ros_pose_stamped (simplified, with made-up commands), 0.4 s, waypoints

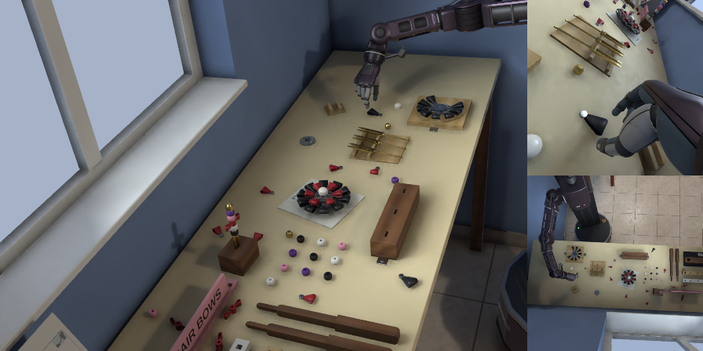R 633 -249 40, 0 0 -100, 53 85 0, 23, tips 12 14 105, 13 64 105, 5 37 62, -8 34 56, -18 33 50. Base. Camera 732 1568 1021, 12 -82 -55, -99 -6 -13
pose: {position: {x: 0.6332, y: -0.2491, z: 0.0400}, orientation: {x: -0.275, y: -0.961, z: 0.001, w: 0.001}}
gripper: {position: 0.0234}
thumb: {thumb_x: 0.0123, thumb_y: 0.0145, thumb_z: 0.1048}
index: {index_x: 0.0125, index_y: 0.0643, index_z: 0.1055}
middle: {middle_x: 0.0050, middle_y: 0.0367, middle_z: 0.0621}
ring: {ring_x: -0.0082, ring_y: 0.0336, ring_z: 0.0555}
little: {little_x: -0.0177, little_y: 0.0326, little_z: 0.0499}
base: {forward: 0.0000, left: 0.0000, turn_left: 0.000}

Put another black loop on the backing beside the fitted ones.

pose: {position: {x: 0.6301, y: -0.2384, z: 0.0249}, orientation: {x: -0.279, y: -0.960, z: -0.011, w: -0.003}}
gripper: {position: 0.0168}
thumb: {thumb_x: 0.0123, thumb_y: 0.0195, thumb_z: 0.1048}
index: {index_x: 0.0125, index_y: 0.0593, index_z: 0.1055}
middle: {middle_x: 0.0050, middle_y: 0.0367, middle_z: 0.0622}
ring: {ring_x: -0.0082, ring_y: 0.0337, ring_z: 0.0550}
little: {little_x: -0.0175, little_y: 0.0325, little_z: 0.0499}
